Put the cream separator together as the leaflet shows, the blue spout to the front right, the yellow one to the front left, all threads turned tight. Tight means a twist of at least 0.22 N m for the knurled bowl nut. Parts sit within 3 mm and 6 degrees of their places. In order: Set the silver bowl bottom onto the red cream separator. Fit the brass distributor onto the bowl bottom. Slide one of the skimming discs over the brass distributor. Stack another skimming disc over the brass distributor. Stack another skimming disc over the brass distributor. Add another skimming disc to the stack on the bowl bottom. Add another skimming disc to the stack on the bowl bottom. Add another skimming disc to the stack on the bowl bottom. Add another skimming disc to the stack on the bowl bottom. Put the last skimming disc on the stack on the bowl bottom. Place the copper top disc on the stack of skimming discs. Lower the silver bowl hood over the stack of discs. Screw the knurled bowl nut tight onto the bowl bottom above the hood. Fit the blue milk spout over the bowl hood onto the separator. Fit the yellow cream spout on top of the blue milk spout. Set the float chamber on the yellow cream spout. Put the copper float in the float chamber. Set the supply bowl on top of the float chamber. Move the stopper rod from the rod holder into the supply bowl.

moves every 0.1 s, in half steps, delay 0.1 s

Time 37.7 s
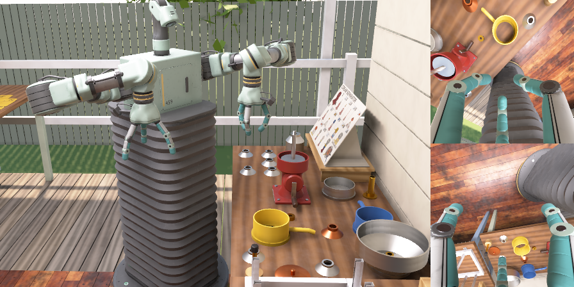C521 R440628570500600500571500570142t500418647i571541647m429541647e373583560 L524626606500600500463500407045t500531647i527485646m474485647e558573668

B499501491
B500503485
B501507471
B501510456
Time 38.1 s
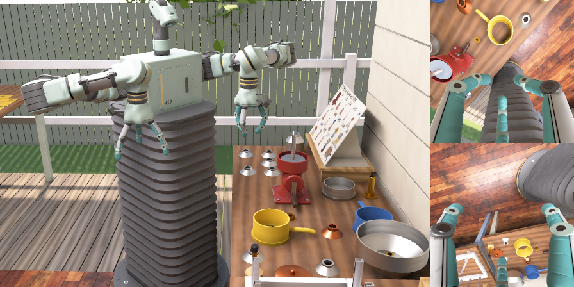C521 R436628571500600500574500567142t500418647i571541647m429541647e367583564 L522626602500600500458500409045t500531647i527485646m474485647e558573663

B501512444
B501514434
B501516428
B501517423
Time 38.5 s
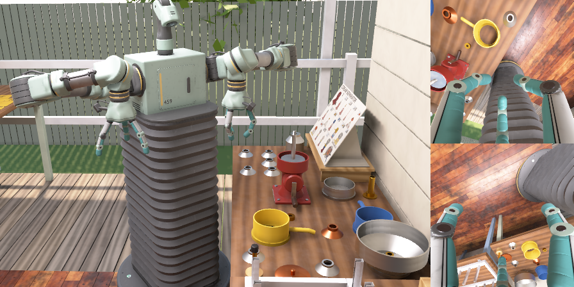C521 R419628577500600500585500552142t500418647i571541647m429541647e350583583 L509626593500600500442500418045t500531647i527485646m474485647e556573646

B501517423
B501517425
B501515430
B501513438
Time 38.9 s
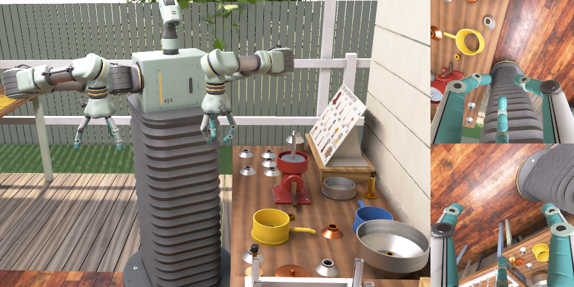C521 R401628589500600500595500533142t500418647i571541647m429541647e335583609 L492626585500600500426500433045t500531647i527485646m474485647e549573626

B501511449
B501509462
B500505476
hold
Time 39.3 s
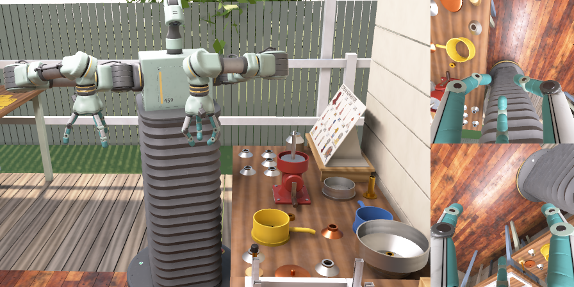C521 R392628596500600500598500521142t500418647i571541647m429541647e330583625 L483626582500600500419500442045t500531647i527485646m474485647e544573616

hold
hold
hold
hold
